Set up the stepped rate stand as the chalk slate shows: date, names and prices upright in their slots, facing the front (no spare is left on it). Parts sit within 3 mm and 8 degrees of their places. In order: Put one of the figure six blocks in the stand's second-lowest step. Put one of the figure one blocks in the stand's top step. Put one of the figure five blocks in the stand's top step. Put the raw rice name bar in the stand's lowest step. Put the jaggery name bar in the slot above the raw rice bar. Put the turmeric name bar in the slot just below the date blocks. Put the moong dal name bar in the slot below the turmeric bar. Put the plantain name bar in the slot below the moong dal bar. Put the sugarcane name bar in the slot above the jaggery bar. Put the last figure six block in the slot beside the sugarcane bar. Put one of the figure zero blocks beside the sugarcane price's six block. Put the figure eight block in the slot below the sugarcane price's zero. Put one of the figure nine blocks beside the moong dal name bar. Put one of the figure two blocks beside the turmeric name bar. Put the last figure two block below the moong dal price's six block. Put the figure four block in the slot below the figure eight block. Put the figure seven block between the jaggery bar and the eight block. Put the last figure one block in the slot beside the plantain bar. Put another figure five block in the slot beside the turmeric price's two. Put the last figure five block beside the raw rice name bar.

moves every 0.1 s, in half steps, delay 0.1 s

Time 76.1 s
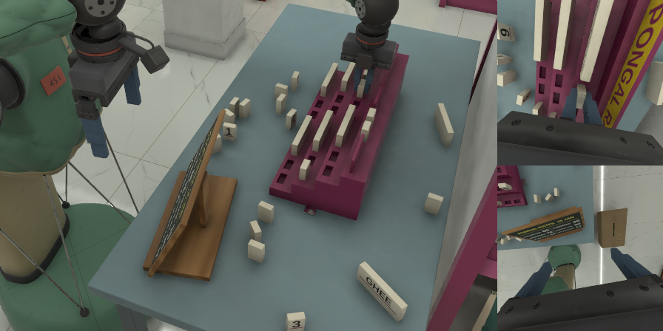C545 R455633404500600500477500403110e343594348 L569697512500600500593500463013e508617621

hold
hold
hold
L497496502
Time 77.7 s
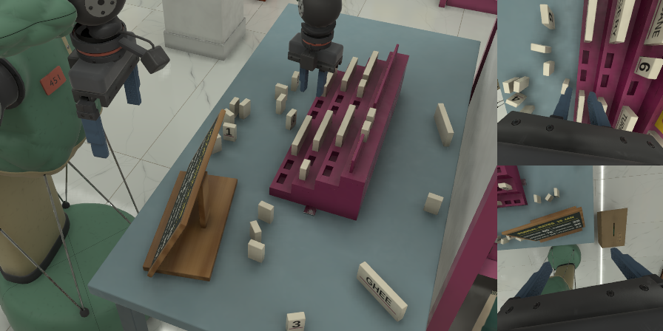C545 R456633404500600500477500403110e344594348 L535698508501600500586499449030e504613627

L466536497499502503500e511512487
L487526501
L497512502
hold
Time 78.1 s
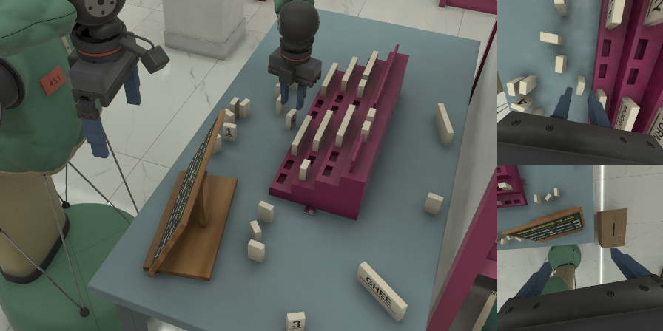C545 R456633404500600500477500403110e344594348 L528705507500600500585500447030e504614626

hold
hold
hold
L501510502
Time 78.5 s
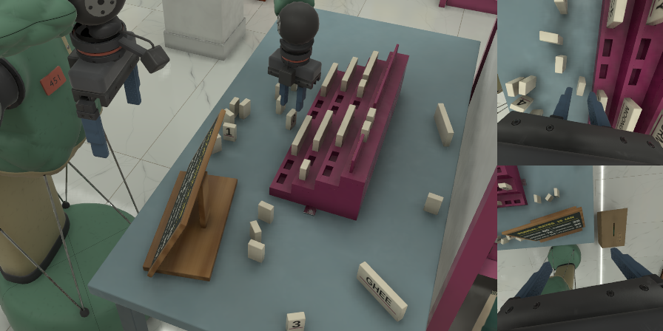C545 R455633404500600500477500403110e343594348 L528705507500600500585500447030e504614626

L500524500
L500536500
L498540501
L498536504
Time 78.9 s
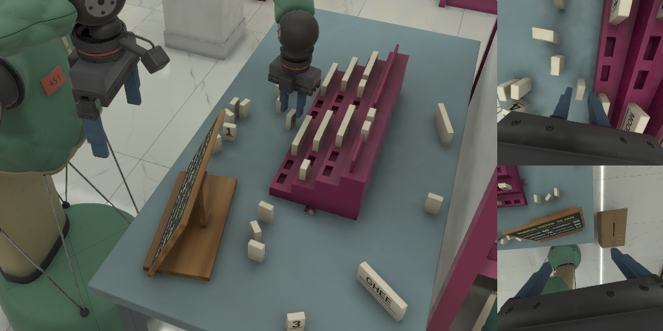C545 R456633404500600500477500403110e344594348 L529711506500600500585500447030e506617625

L498526504500500500470
L499512503
L498502501
hold
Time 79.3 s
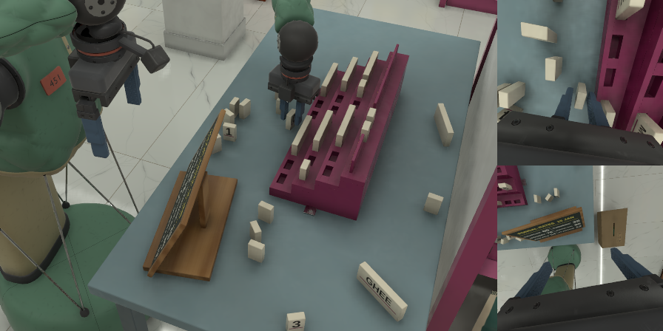C545 R456633404500600500477500403110e343594348 L529715507500600500585500448013e507619624

hold
hold
L499492503
L499472503
L501448502499504498500
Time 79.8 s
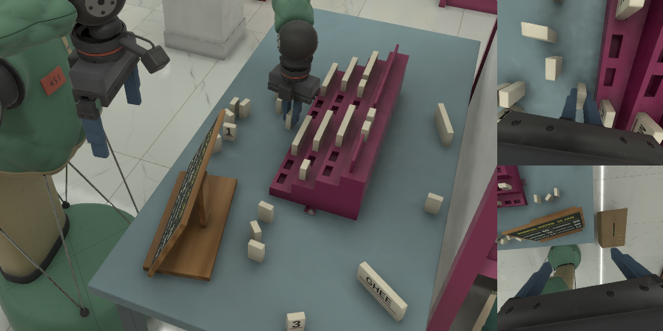C545 R456633404500600500477500403110e343594348 L529714507500600500585500447013e507618625

L514430501499526498500e493482500
L530426499500552500500e497490495
L537440496500576500500e507508491
L537464496500590500500e514524492
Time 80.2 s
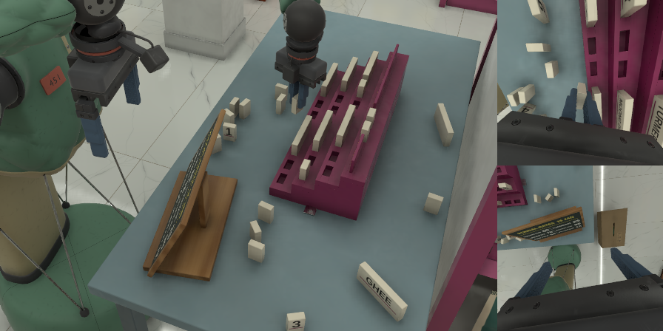C545 R455633404500600500477500403110e343594348 L534700506500600500564500423013e505616626

L536478497500596500500e517528490
L533482497500598500500e517530490
L531482498499600498500e515530491
L531482498499598498500e516530488
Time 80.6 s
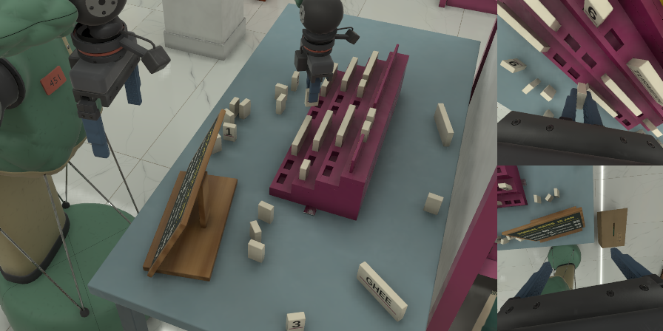C545 R456633404500600500477500403110e343594348 L541697505500600500499500400013e508621625

L534482498499598498500e516528488
L533484497500598500500e517528485
L533484497500598500500e516528484
L533484497500598500500e515524482
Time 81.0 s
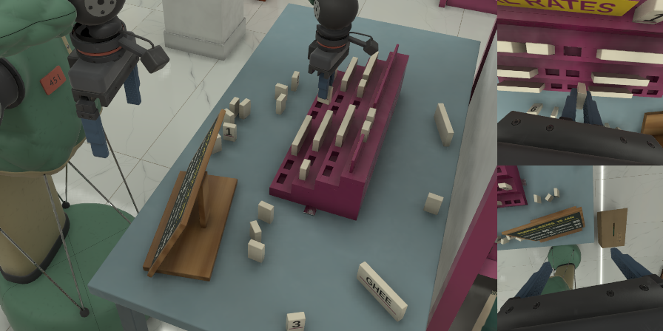C545 R456633404500600500477500403110e343594348 L548693504500600500435500424013e510625624

L534482498499600498500
L533482497499598498500
L533484497500598500500
L535482496500596500500e514520477
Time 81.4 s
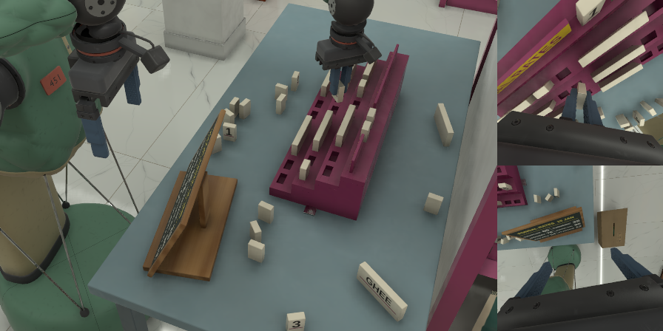C545 R455633404500600500477500403110e343594348 L555690503500600500401500484013e512630622

L540484497500588500500e513516476
L545488497499574498500e514518473
L534504498499546498500
L519518500499520498500
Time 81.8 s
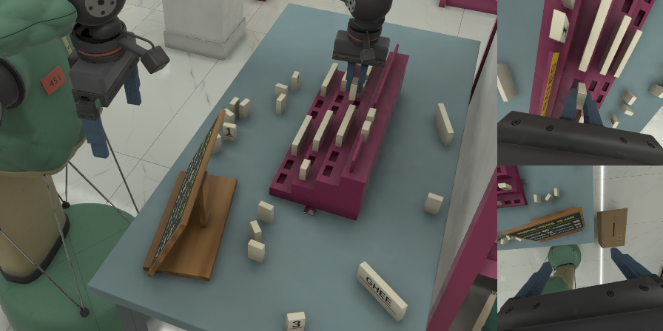C545 R456633404500600500477500403110e343594348 L564689502500600500406500535013e514633619

L505516501
L501506502500502500500
hold
hold
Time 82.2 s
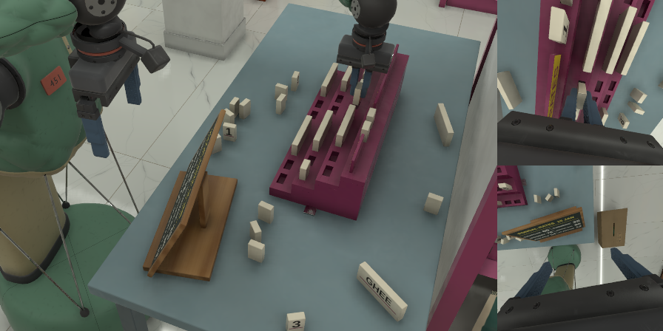C545 R456633404500600500477500403110e343594348 L565691501500600500407500537013e515634618

L498500504
L499506505
L499516505
L499524503
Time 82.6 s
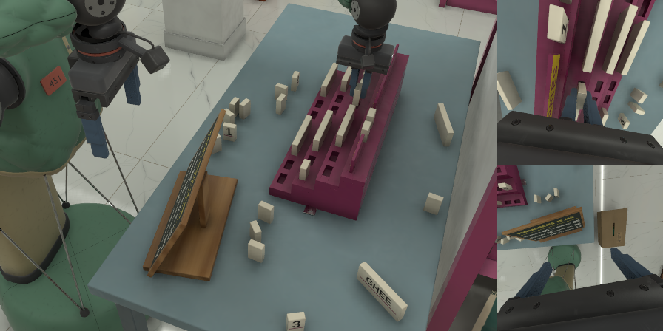C545 R456633404500600500477500403110e343594348 L565693502500600500407500537013e515635619

L498524501
L498518501
hold
L498502504
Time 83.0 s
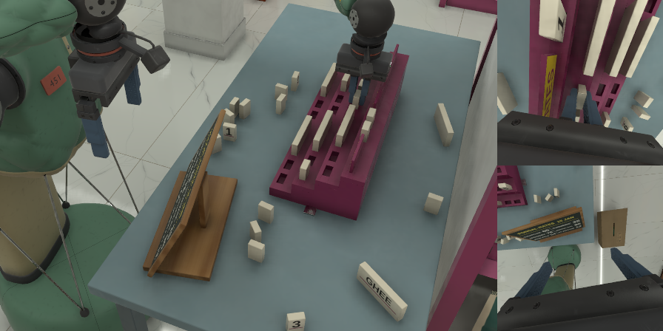C545 R456633404500600500477500403110e343594348 L565697502500600500407500537013e515637618

hold
hold
L499498503500500500514
hold
hold
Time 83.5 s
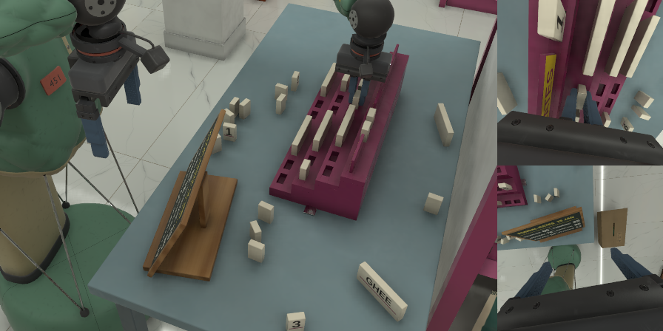C545 R456633404500600500477500403110e343594348 L565697502500600500407500537021e515637619

L498498501
L498494501
L497476502
L495454503
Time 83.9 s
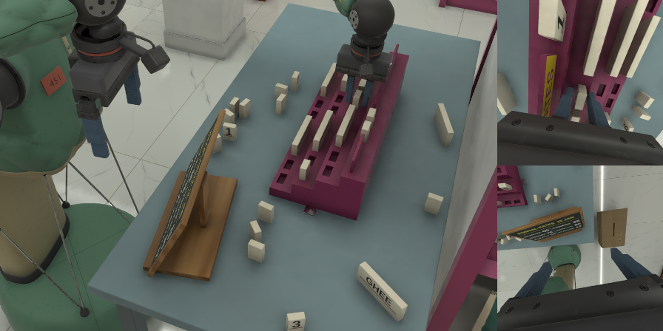C545 R456633404500600500477500403110e343594348 L565696502500600500407500537027e515636619

L480434510e492472502
L459428522500502500503e486468515
L430458535500504500500e481484539
L408500545500508500500e480506556
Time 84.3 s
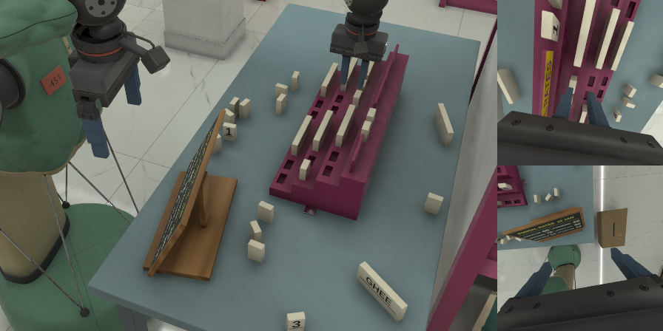C545 R455633404500600500477500403110e343594348 L557684505500600500408500538027e512630624

L399528549500510500500e478514562
L399538549500508500500e479518559
L399540549501508502500e480522556
L399544549499508503500e479526554
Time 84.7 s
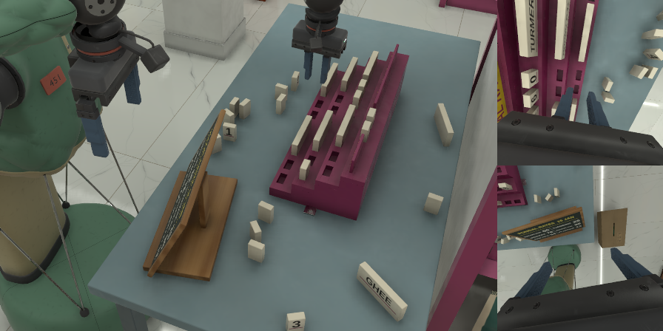C545 R456633404500600500477500403110e343594348 L536692515501600500410501544030e506633638

L416548538499506503500e484528544
L438552530500504500500e492528526
L466546518e500524512
L486536508
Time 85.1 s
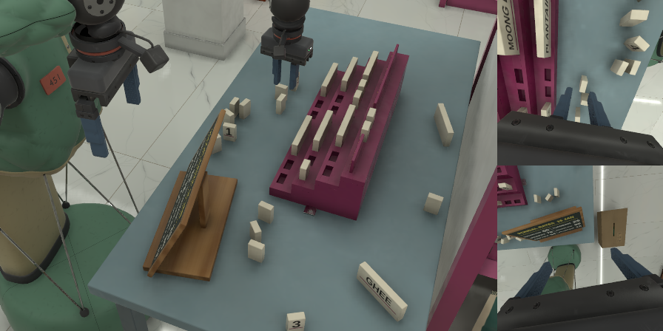C545 R455633404500600500477500403110e343594347 L523702521501600500412501547030e503638645

L497518502
hold
hold
hold
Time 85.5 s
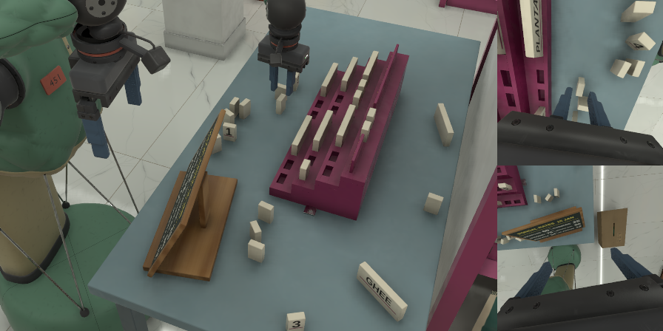C545 R456633404500600500477500403110e343594347 L523704521501600500412501547030e503639646

hold
L499510503500496500500
L500524504500494500500
L500538504498494501500
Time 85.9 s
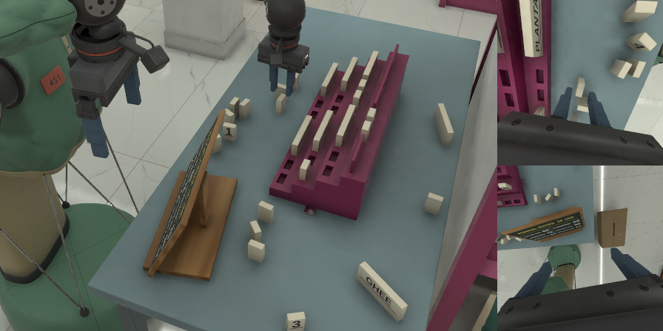C545 R455633404500600500477500403110e343594347 L523707521500600500411500545030e504640646

L499540503
L497536502500500500500
L497526502500500500470
L499512503500500500500
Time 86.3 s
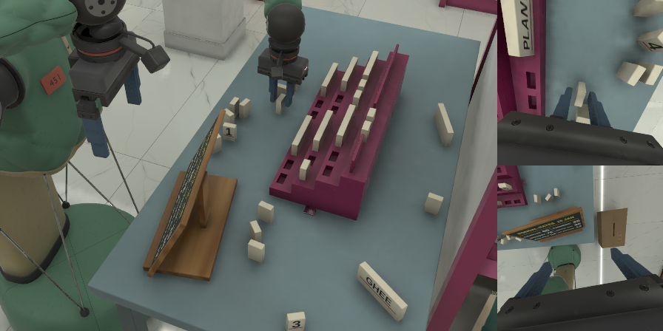C545 R456633404500600500477500403110e343594347 L523715521500600500410500544030e505644646

L499502503e503498493
hold
L498494501
L498472501
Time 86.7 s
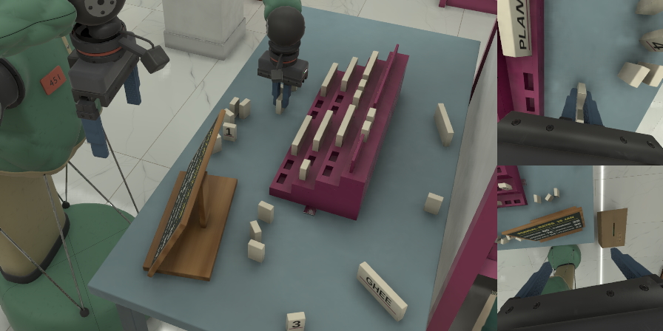C545 R455633404500600500477500403110e343594347 L523715522500600500410500544013e505643645

L504446500
L530424487500498500500
L560422471500496500500e515466459
L591434453500494500500
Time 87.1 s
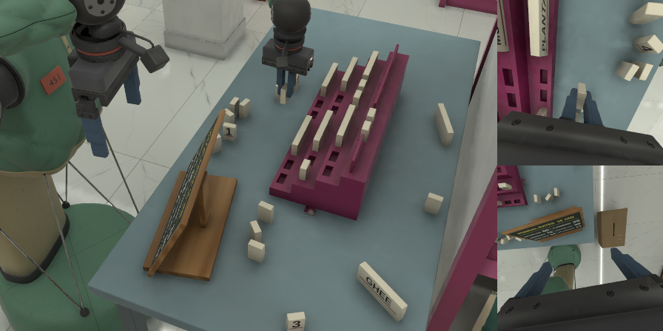C545 R455633404500600500477500403110e343594348 L529702518500600500410500543013e505638642

L607454445499490498500
L605474447499490498500
L591486457e531500430
L556506476499498498500e521504453
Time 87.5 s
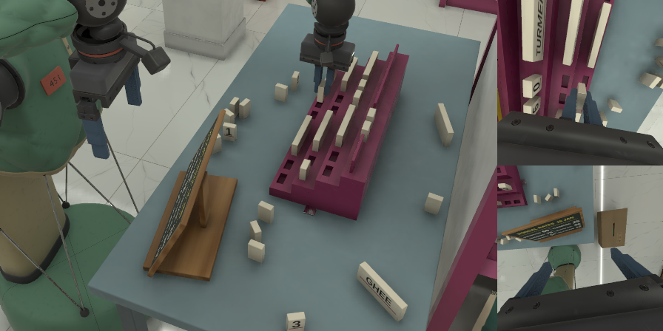C545 R456633404500600500477500403110e344594348 L550696508499600500407499538013e511635628

L527520491499498498500
L507518500
hold
L498498501
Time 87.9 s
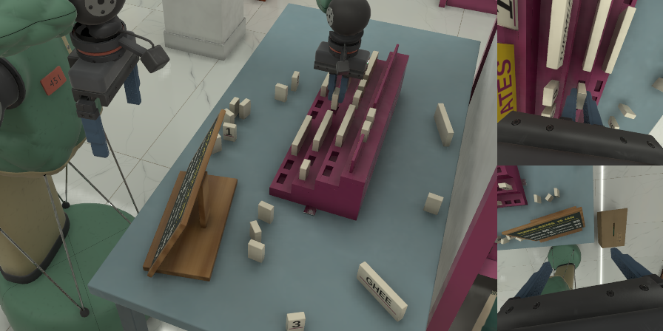C545 R455633404500600500477500403110e343594348 L554699506500600500407500537013e513636626

hold
hold
L498500501
L498506504
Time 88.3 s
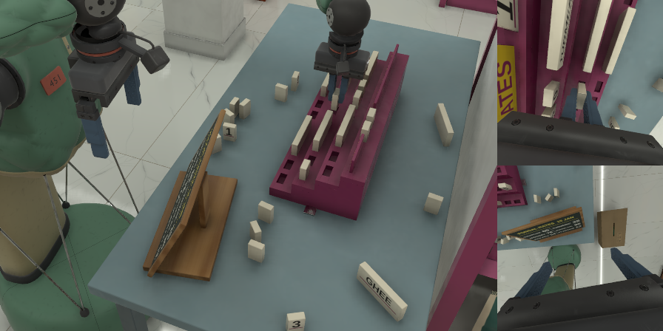C545 R456633404500600500477500403110e343594348 L554699506500600500407500537013e513636626

L498516504
L499522503
L498522501
L498518501
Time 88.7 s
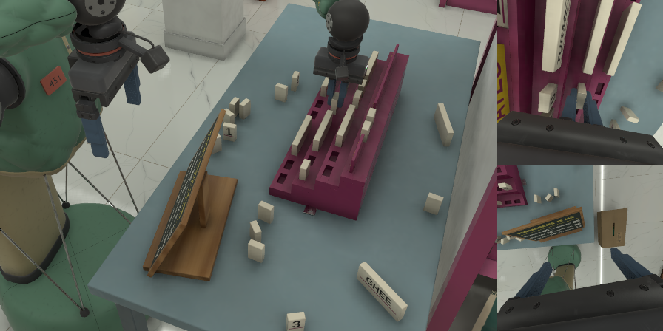C545 R456633404500600500477500403110e343594348 L554703506500600500407500537013e513639626

L498510501
hold
hold
L498498501500500500514
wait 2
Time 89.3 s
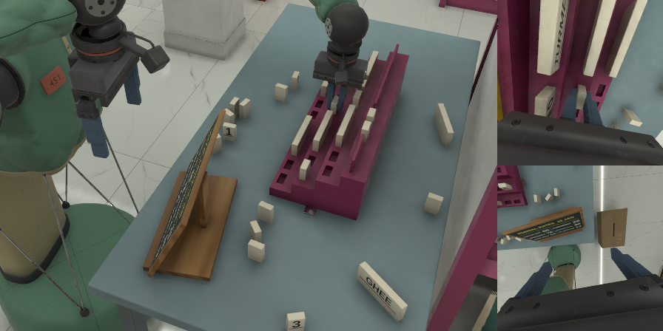C545 R456633404500600500477500403110e343594348 L554705506500600500407500537013e513639626

hold
hold
hold
hold
hold
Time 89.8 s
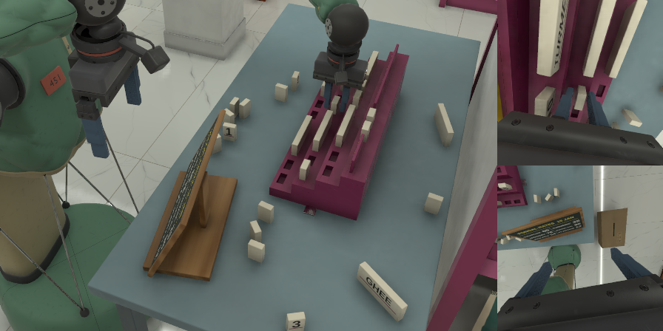C545 R456633404500600500477500403110e343594348 L554705506500600500407500537027e513639625

L497484502
L495462499
L483450475500494500500
L463454438500482500500e513472443
L446474409500466500503e518470422
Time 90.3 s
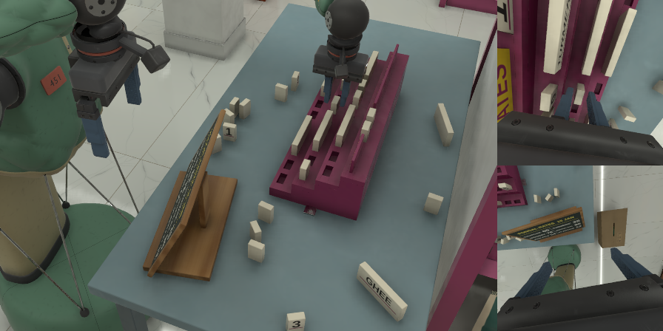C545 R455633404500600500477500403110e343594348 L551698502500600500406500534027e514635621

L441490400500448500500
L438500400500436500500
L440504403500432500500
L440502403497430499500e512480400
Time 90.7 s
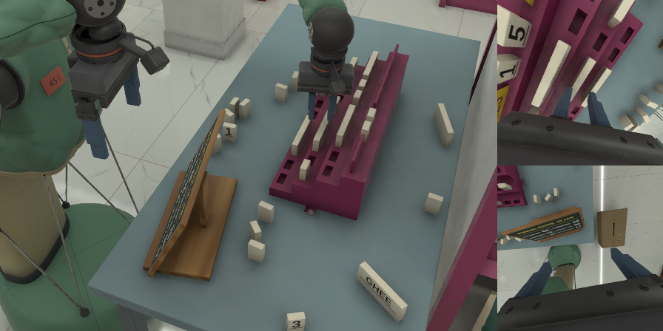C545 R456633404500600500477500403110e343594348 L539697481500600501400500496030e517629603

L440502403497430499500e508478400
L441502405500432500500e505480395
L439504401500432500500e503484391
L442504402500432500500e497484390
